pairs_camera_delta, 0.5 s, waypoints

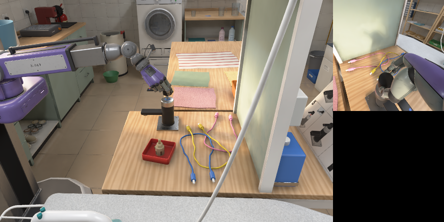R 2 -94 1112, 44 61 66, 51 44 -74, 35, tips 15 20 122, 24 70 123, 7 70 123, -8 29 65, -17 31 56. Base. Camera 670, -3 -86 -51

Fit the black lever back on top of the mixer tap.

position x=+1 y=+11 z=+7 rotation rx=-2.0 ry=-1.6 rz=+2.7 grip=-14 thumb thumb_x=+2 thumb_y=+18 thumb_z=-5 index index_x=-1 index_y=-9 index_z=-1 middle middle_x=+0 middle_y=-8 middle_z=-2 ring ring_x=+0 ring_y=+0 ring_z=-2 little little_x=+1 little_y=+0 little_z=+1 | base forward=+0 left=+0 turn_left=+0.0
